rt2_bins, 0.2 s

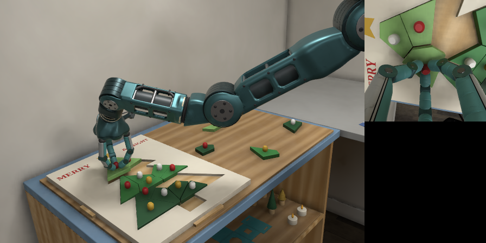R 572 355 59, 3 0 -100, -98 19 -3, 10, tips 0 -13 152, 12 7 152, -12 7 152. Base. Camera -279 785 566, 72 -58 -39, -64 -76 -6

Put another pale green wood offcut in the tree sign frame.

0 129 128 123 128 128 128 255 128 128 128 128 128 128 128 128 128 128 128 128
